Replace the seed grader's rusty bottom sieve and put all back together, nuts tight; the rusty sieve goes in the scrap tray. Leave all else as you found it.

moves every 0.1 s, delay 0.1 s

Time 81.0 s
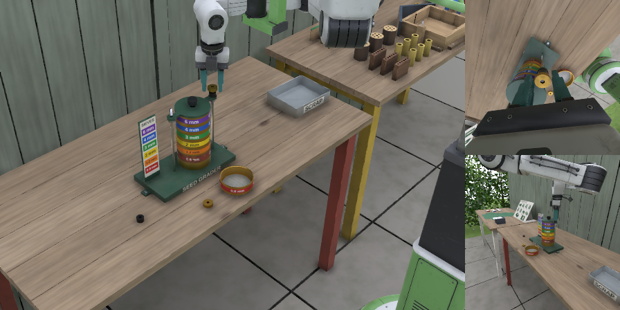C538 R492737635500600500599500486037e566677671

R500499500500532500479
R500499499500518500500
R500500500500507500500
hold
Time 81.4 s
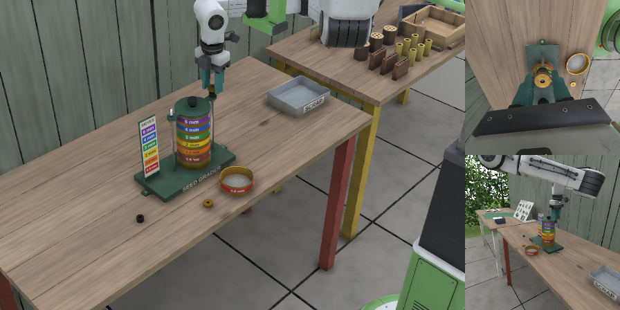C538 R492737635500600500580500440037e567680670

hold
hold
hold
hold
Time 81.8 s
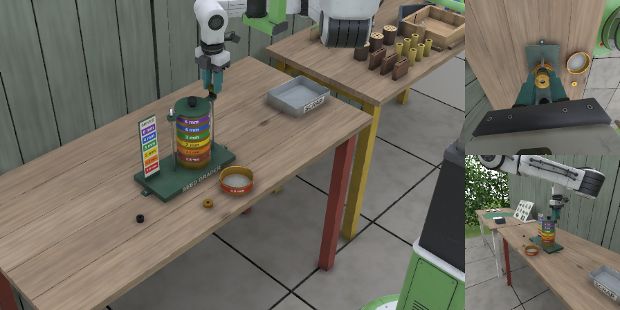C538 R492737635500600500579500439029e567680670

hold
R500499500500478500500
R500499500500455500500e498491502
R500499500500446500500
R500499499500446500500
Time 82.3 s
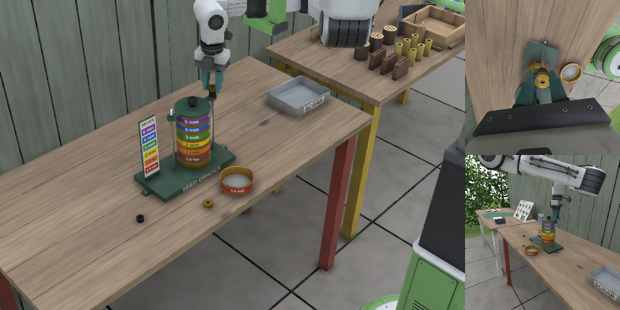C538 R492737635500600500598500478029e567678670

R500499499500446500500
R500499500500445500500
R501499500500445500500
R501499500500446500500
